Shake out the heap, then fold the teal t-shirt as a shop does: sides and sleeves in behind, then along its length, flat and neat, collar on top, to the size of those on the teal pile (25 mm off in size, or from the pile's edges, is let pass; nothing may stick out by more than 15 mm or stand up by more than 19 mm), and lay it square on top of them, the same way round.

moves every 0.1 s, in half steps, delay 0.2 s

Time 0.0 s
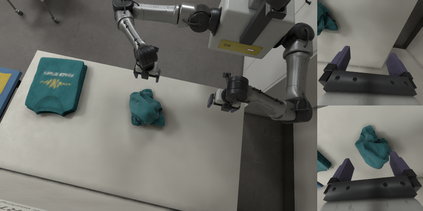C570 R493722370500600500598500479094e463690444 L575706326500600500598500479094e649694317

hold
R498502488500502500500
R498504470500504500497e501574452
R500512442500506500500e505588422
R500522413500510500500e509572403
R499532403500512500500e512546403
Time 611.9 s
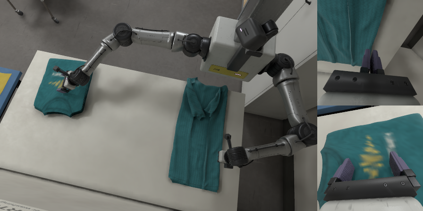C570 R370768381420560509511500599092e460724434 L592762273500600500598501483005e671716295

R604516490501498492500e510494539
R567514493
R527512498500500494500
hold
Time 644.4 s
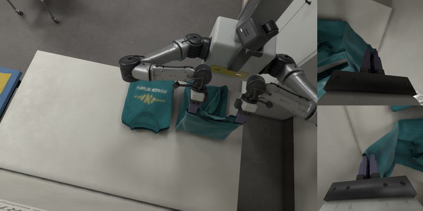C570 R546717323486577437516564575004e475702370 L600717312486577437484436425006e679683305

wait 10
L499500498
R500500497 L499500496 B498500500
R499500496 L499500496
R499500496 L499500496 B497500500
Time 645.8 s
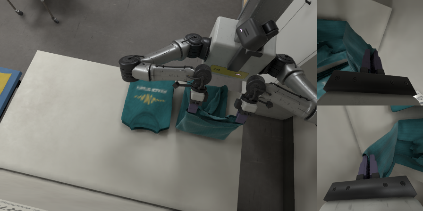C570 R545717323486577437516564575004e475702370 L599717312486577437484436425006e679683305

R498500491 L499500493 B496500500
R498500488 L498500491 B495500500
R498500488 L498500491 B494500500
R498500488 L498500488 B494500500
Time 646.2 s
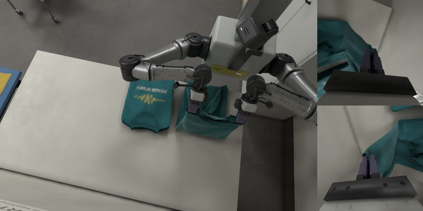C570 R545717323486577437516564575004e475703371 L599717312486577437484436425006e680683306

R497500487 L498500486 B493500500
R495500485 L497500484 B492500500
R497500484 L496500483 B491499500
R497500484 L496500483 B491499500
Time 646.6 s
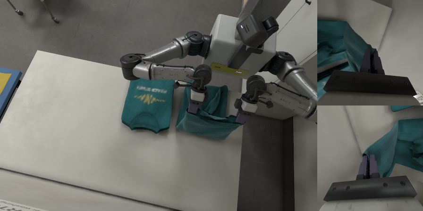C570 R546717323486577437516564575004e476703373 L600717312486577438484436425006e681684308

R494498481 L494500481 B490500500
R496498477 L496498480 B490500500
R497500479 L497500479 B489500500
R495500478 L495500478 B488500500
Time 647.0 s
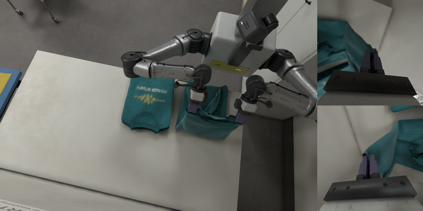C570 R545717323486577437517564575004e477704376 L599717312486577438484436425006e682685311

R493500477 L495500475 B487499500
R495500475 L495500475 B487499500
R494500474 L494500474 B486500500
R495500473 L494500471 B486500500
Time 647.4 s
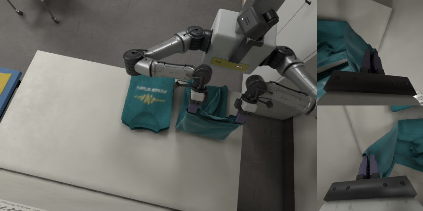C570 R545717324486577437516564575004e478705380 L599717312486577438484436425006e683687316

R495500473 L495500473 B486499500
R494500471498500501500 L492500472e500500500 B485499500
R491500471 L491498471 B484500500
R495500470 L495498470 B484500500
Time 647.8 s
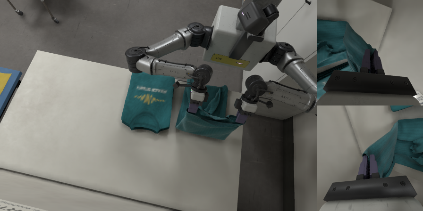C570 R546717323486577437516564575004e480706384 L599717312486577438484436425006e685688321

R497500469 L497500469 B484499500
R493498467 L493500467 B483499501
R488498468 L488500468 B483500500
R491500468 L494500468 B483500500
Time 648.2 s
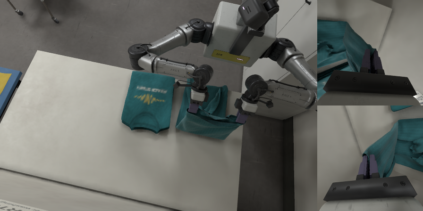C570 R546717323486577437516564575004e483707389 L600717312487577438484436425006e686689327

R496500467 L496500467 B483499500
R494500465e508496491 L491500465 B482499500
R490500467 L490500467498500501500 B482500500
R491500468 L493500467 B482499500
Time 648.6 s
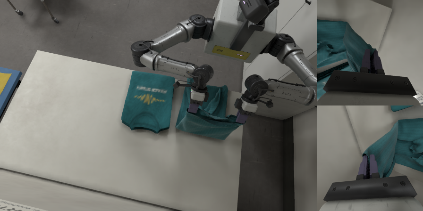C570 R546717324486577437516564575004e486708394 L600717312487577438484436425006e687690334

R494500465 L496500467 B482499500
R491498465 L491500465 B482500500
R493498467 L491500465 B483500500
R494500465 L494500465 B483499500
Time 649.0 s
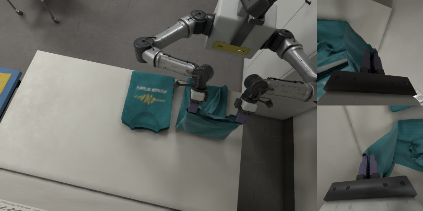C570 R546717324486577437516564575004e490707399 L600717312486577437484436425006e687692341

R491500465 L493500467 B483499500
R493500467 L491500468e492498499 B482499500
R494500468 L493500467 B482500500
R494500468 L494498468 B483500501
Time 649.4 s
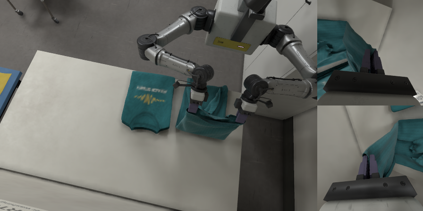C570 R545717324486577437516564575004e494708404 L599717312486577437484436425006e687693347

R494500468 L496500467 B484499501
R491500468 L493498467 B484499500
R491500468 L490500469 B484500499
R495500470 L494500471 B484500500
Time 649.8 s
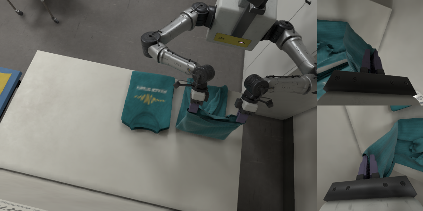C570 R546717324486577437516564575004e498708408 L600717312486577437484436425006e686693354

R497500471 L497500471 B484499500
R494498471 L494498471 B485499500
R489498472 L491498474 B486500500
R492498472 L495498473 B486500500
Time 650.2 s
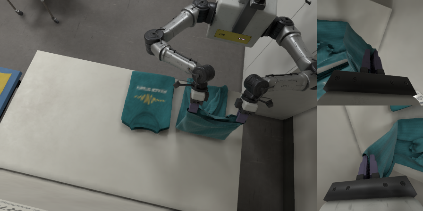C570 R546718324486577437516564575004e502708412 L600717312486577437484436425006e685695360

R496500474 L498500473 B486499500
R496500477 L495500475 B487499500
R493500477 L492500478 B488500500
R495498475 L493500477 B489500500
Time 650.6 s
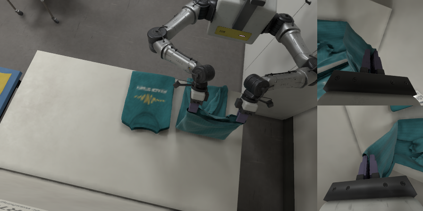C570 R546717324486577437516564575004e506708415 L600717312486577437484436425006e683696366

R499500477 L497500479 B489499500
R496500480 L497500481 B490500500
R491500484 L494500484 B490500500
R497500484e507490496 L497500481 B491499500
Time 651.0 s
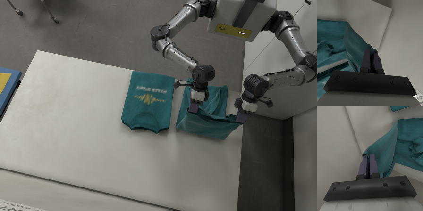C570 R546717324486576437516564575004e510708418 L600717313486577437484436425006e681696370

R497498484e507494496 L496498483 B492500500
R495498485e509498492 L495498485 B493500500
R500500487 L500498487 B493500500
R497500490 L498500488 B494500501
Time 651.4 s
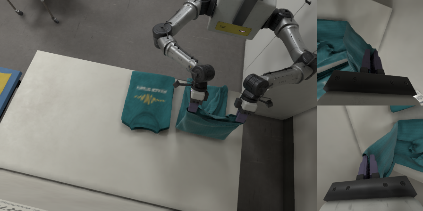C570 R546717324486576437516565575004e512707420 L600717313486577437484436425006e680697374

R498500491 L498502491 B495500500
R498500491 L496500493 B496500500
R499498493 L499498493 B497500500
R500498494 L500498494 B497499500
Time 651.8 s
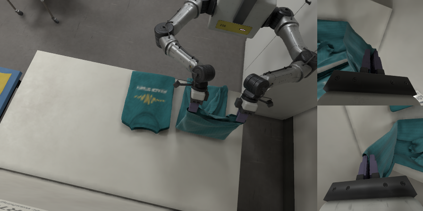C570 R546717325486576437516564575004e515707421 L600717313486577437484436425006e679697376

hold
R499500498 L497500500
hold
hold
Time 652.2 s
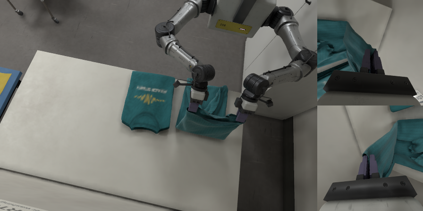C570 R546717325486576437516564575004e515707422 L600717313486577437484436425006e678697378

hold
hold
hold
hold
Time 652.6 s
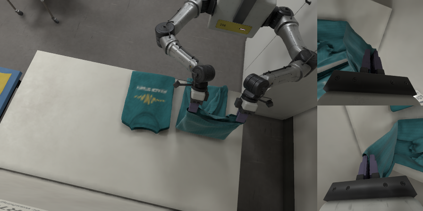C570 R546717324486576437516565575004e516707422 L600717313486577437484436425006e678697378

R502494509 L502494509
R503490521497500500500 L505490522497500500500
R504486539496500501500 L508488538496500501500
R504488551496500501500 L513488549496500501490
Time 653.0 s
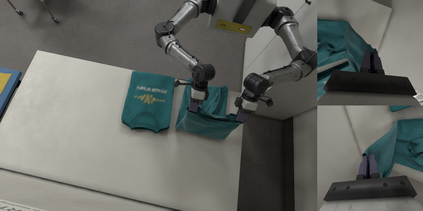C570 R546717326486576437516565574004e515707422 L600716314486576437484435425006e678697378

R507494557496500501500 L513494555496500501500
R510504555496500501500 L514506554494500500500
R510518552496500501500 L512520551494500500500
R510530549493500501500 L513530549496500501500
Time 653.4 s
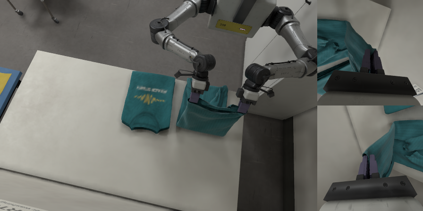C570 R548715336485574434516568572004e508707428 L603715325486574434485432428005e685696378

R510538549493500501500 L512538548494500502500e528508499
R509540548494500502500 L511540546493500501500
R509540545494500502500 L509538545493500501500
R509540542494500500500 L509540542496500501500
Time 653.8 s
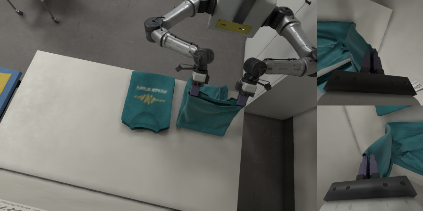C570 R550721347485570430515571568004e502711434 L605721335485570430485429431005e692697378

R509542542494500500500 L508542540496500501500
R507544539494500502500e481518521 L508544540493500501500
R507542533494500502500e486514520 L509540535
R506536529496500501500 L506534526496500501500
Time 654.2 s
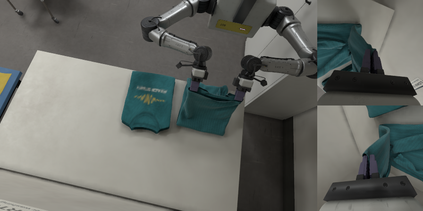C570 R552730356484567427515574565004e497716439 L607730344484567427486426434005e696700377

R504526520 L504528517
R503512510497500500500 L502512512497500500500e502498499
L501508504
R500502500
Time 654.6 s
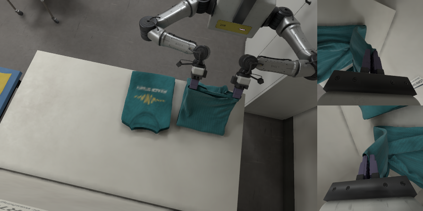C570 R553736362483565426514576563004e494719442 L608736350484565426486424437005e697704377

hold
hold
hold
hold
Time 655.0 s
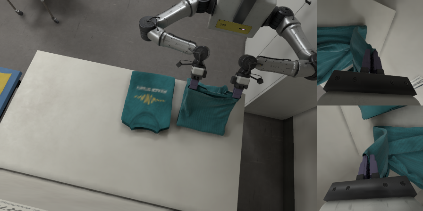C570 R553737362484564425514577563004e494720442 L608737350484564425486424437005e697704377

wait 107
R499500498 L499500498
R499500496 L497500497 B499500500
R498500494 L498500494 B497500500
R499500493 L498500491 B495500500
R499500493 L499502490 B494500500
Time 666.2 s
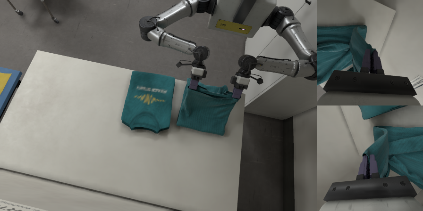C570 R553737361484564425514577563004e494720442 L608737350484564425486424437005e697704377

R498500488 L498502488 B494500500
R495500485 L498500486 B493500500
R496500483 L496498483 B492500500
R497500481 L494500481 B490500500
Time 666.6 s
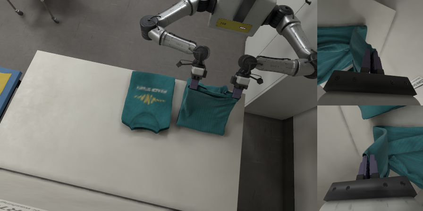C570 R553737362484564425514577563004e495720444 L608737350484565425486424437005e697704379

R496500480 L496500480 B489499500
R495500478 L496500480 B488499500
R493500477 L493500477 B488500500
R496500474 L494500474498500501500 B487500500
